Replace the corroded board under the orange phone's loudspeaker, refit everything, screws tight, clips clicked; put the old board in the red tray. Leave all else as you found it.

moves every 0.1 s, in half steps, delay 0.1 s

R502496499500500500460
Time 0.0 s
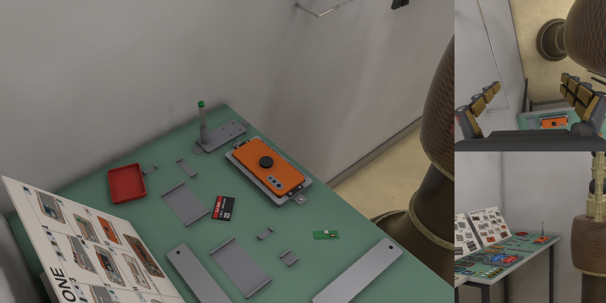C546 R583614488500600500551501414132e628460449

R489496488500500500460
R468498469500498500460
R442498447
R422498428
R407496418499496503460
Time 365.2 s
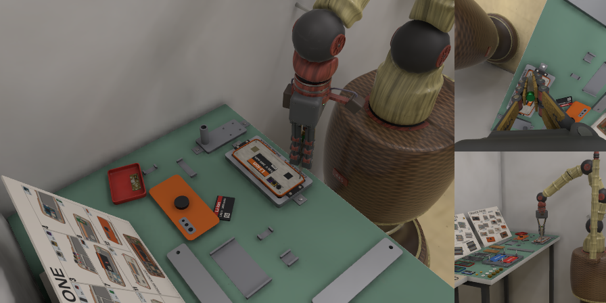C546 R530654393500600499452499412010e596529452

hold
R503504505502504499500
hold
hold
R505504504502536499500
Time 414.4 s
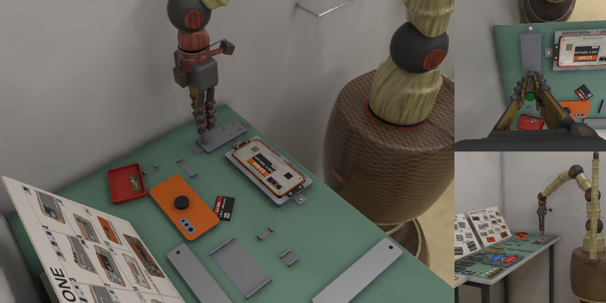C546 R476657426500600500561500421019e564536450

hold
hold
hold
hold
hold
R484498483
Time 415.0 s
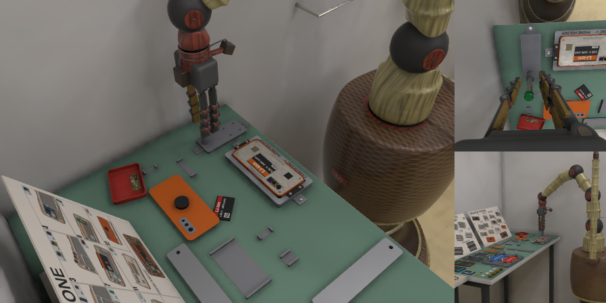C546 R476657426500600500561500421044e564536450

R465500464
R453504441
R452506426
R461506410498500501500
R476508402
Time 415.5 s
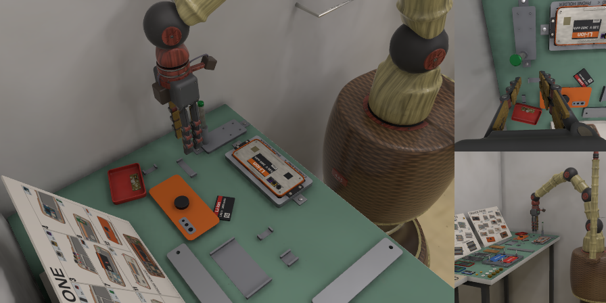C546 R465658412500600500561500421044e555541444

R492510398
R504512401
R511510410
R514510425
R512506442
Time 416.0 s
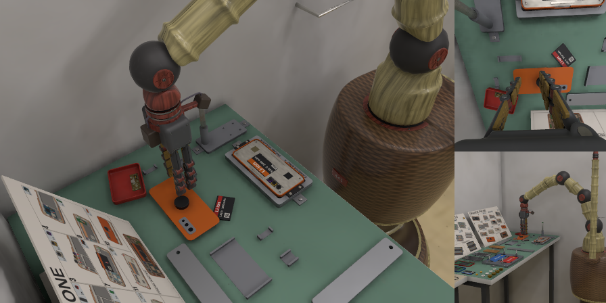C546 R464662386500600500561500421044e549548432

R511506460
R505500479
hold
hold
hold
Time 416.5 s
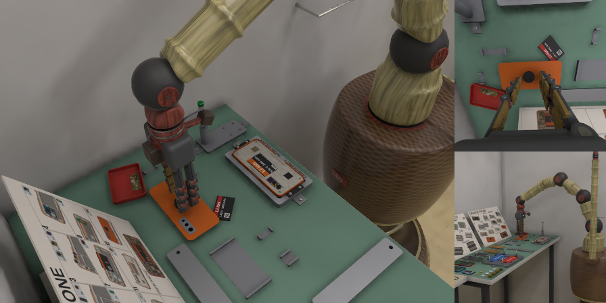C546 R466663379500600500561500421044e548550427

hold
hold
hold
R500496504
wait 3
R500508504
R499520507
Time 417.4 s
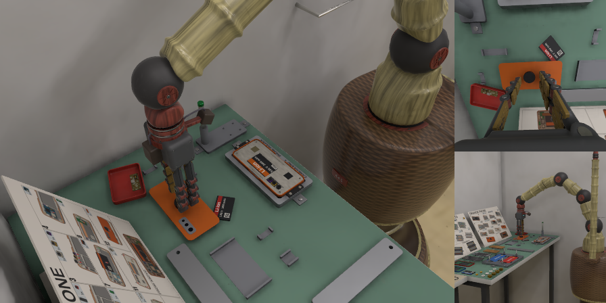C546 R466663379500600499561500421044e548550428

R499524507
R498516505
R499506503
hold
hold
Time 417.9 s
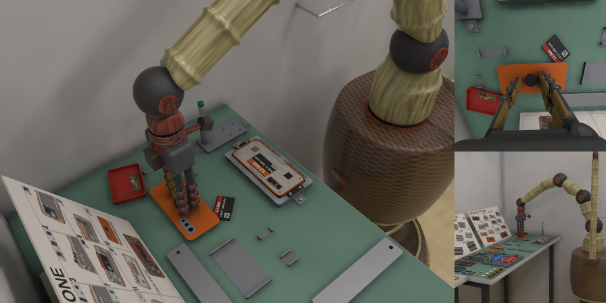C546 R465668380500600500561500421044e547551427

hold
R502496504500500500479
hold
hold
R501498502
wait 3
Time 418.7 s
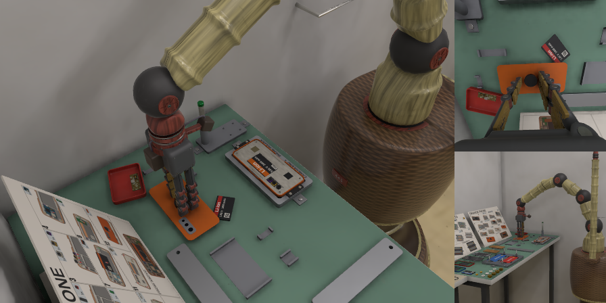C546 R465668380500600500561500421037e547551427

hold
hold
hold
R506482503
R515460508
